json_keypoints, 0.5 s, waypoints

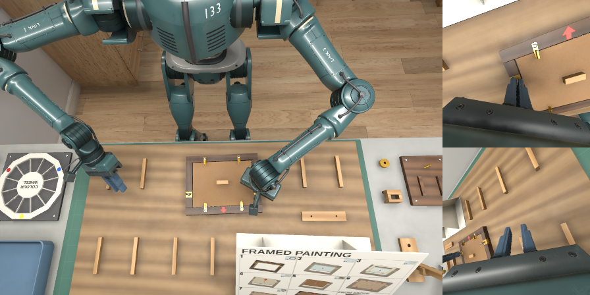R 470 -257 105, 52 31 -80, -13 -89 -43, 20. L 469 184 51, 0 0 -100, -50 -86 0, 3. Base. Camera 642 111 923, -35 -5 -94, -1 100 -5
{"right": {"points": [408.3, -293.7, 201.0, 472.9, -238.7, 113.9, 467.7, -274.7, 96.6]}, "left": {"points": [469.0, 184.1, 171.2, 463.0, 173.8, 51.2, 474.7, 193.8, 51.1]}, "base": [0.0, 0.0, 0.000]}

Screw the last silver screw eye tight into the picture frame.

{"right": {"points": [408.6, -293.6, 201.0, 473.2, -238.5, 113.8, 468.0, -274.5, 96.5]}, "left": {"points": [468.5, 183.4, 170.7, 454.2, 162.4, 50.7, 482.4, 203.9, 50.6]}, "base": [-0.1, 0.1, 0.000]}
